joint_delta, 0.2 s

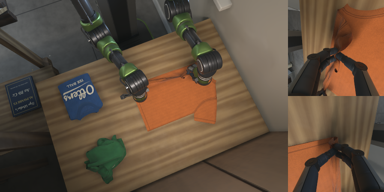R joints -10 19 97 -3 -103 -167, 521 -138 52, -44 3 -90, -89 6 44, 0, tips 0 -7 145, 12 4 147, -12 4 147. L joints -9 29 87 -5 -103 -171, 579 143 88, -45 3 -90, 89 5 -44, 0, tips 0 7 145, 12 -4 146, -12 -5 147. Torso joints 569. Base. Camera 744 -194 973, -18 8 -98, 43 90 0

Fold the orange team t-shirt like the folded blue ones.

R504526444506497498500t500522488i500482490m500482490 L502541397502530501500t500477486i500517491m500521489 B500500500
